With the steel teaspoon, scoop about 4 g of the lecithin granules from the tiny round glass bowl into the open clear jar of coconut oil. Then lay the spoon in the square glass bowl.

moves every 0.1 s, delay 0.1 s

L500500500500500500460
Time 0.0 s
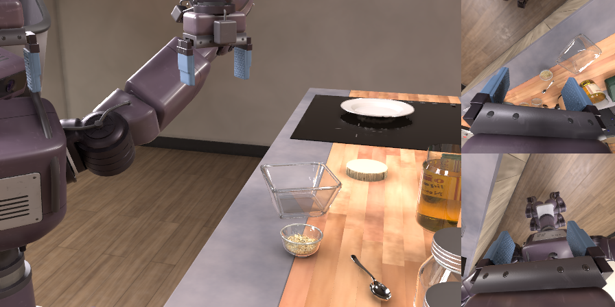C521 R423540414500600501413500451094e348516377 L493549477501600499588500548094e494537557

L502502498500497501460
L505505496499493502460
L509509493499488504500
L512512491498484505460
L513514489498482506500
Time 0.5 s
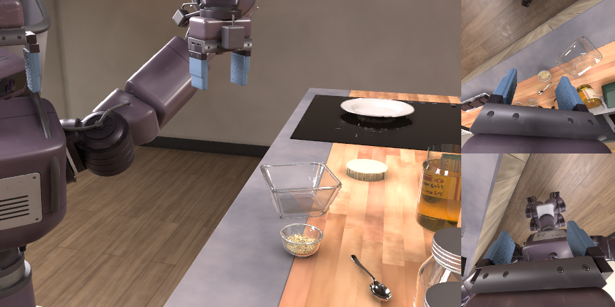C521 R423540414500600501413500451094e348516377 L497552474496600498579505561055e493536556

L514514488498481506500
L514514488498480506500
L514514488498480505500
L514514489498481505500e508504496
L514514488498481506500e510507496
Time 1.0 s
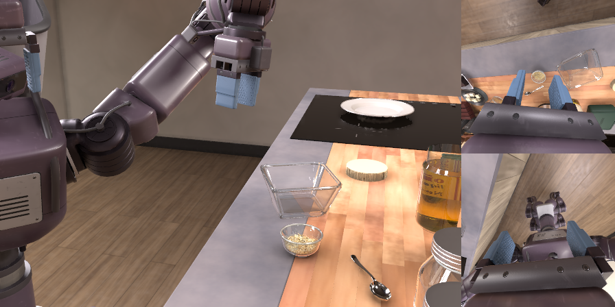C521 R423540414500600501413500451094e348516377 L504559468488599492553514583044e494535555

L514515488498481506500
L514515488498480506500
L514514488498480505500
L514513489498481506500
L515514488498481506500
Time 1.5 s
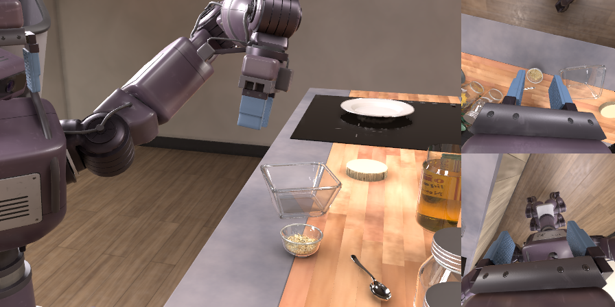C521 R423540414500600501413500451094e348516377 L511566462481597482520521596044e497535552

L515515487498481506500
L514514487498481505500
L514513489498480506500
L515514489498480506500
L515514488498481506500
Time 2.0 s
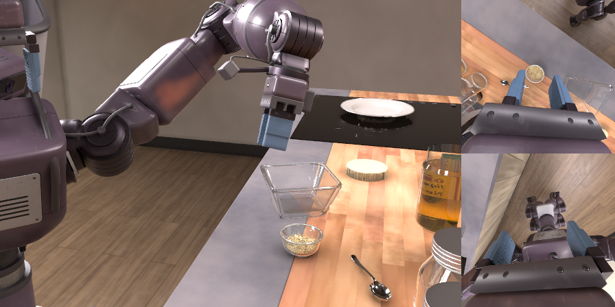C521 R423540414500600501413500451094e348516377 L519574456479594472484525596044e498535549

L515515487498481505500
L515514487498481505500
L516513488498480506500
L516513489498480506500
L515515488498481506500
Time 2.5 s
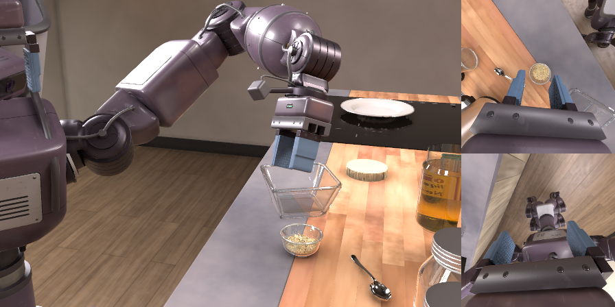C521 R423540414500600501413500451094e348516377 L527581449481590462450524583044e501536546

L515515488498481506500
L516514488498481506500
L516513488498480505500
L515513488498480505500
L515514488498481506500
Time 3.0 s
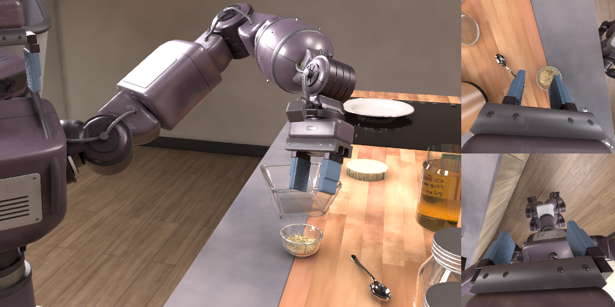C521 R423540414500600501413500451094e348516377 L535588443486587453423520560044e505537542

L516515489498481506500
L517515489498481506500
L516514489498480506500
L516513488498480505500
L516514489498480505500
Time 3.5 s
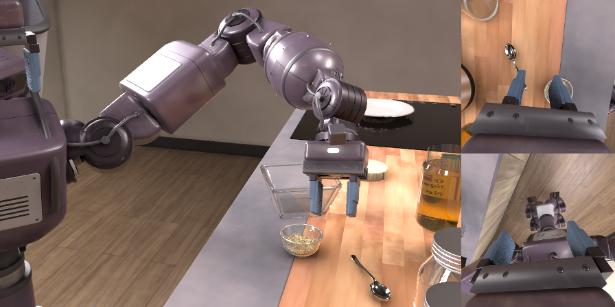C521 R423540414500600501413500451094e348516377 L544596436496584446404512526044e509539538

L516514489498481506500
L516515489498481506500
L517514489498481506500
L515512490498483505500
L512509492499486504500
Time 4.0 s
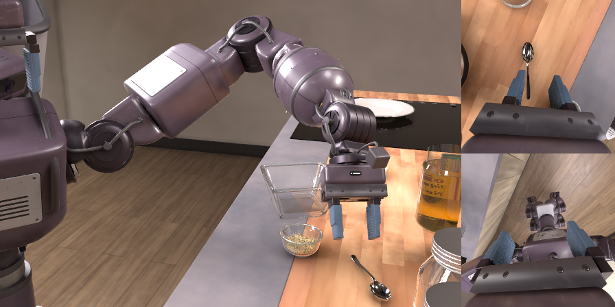C521 R423540414500600501413500451094e348516377 L551602431504582443400503497044e513543533

L507506495499490502500
L504504498499494501500
hold
hold
L501501500500500500482
